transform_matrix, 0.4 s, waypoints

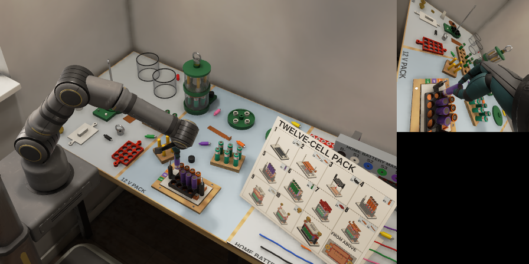R 335 -291 967, 0 0 -100, 71 71 0, 6, tips 13 25 104, 13 51 105, 5 37 53. Base. Camera -459 -913 2029, 60 40 -69, 56 -83 0
matrix: -0.706 0.708 0.000 0.335 0.708 0.706 0.000 -0.291 0.000 0.000 -1.000 0.967; gripper: 0.006; thumb: 0.013 0.025 0.104; index: 0.013 0.051 0.105; middle: 0.005 0.037 0.053
base: 0.000 0.000 0.000

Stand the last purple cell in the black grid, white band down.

matrix: -0.707 0.708 0.000 0.336 0.708 0.707 0.001 -0.290 0.001 0.000 -1.000 0.904; gripper: 0.000; thumb: 0.014 0.034 0.102; index: 0.015 0.043 0.103
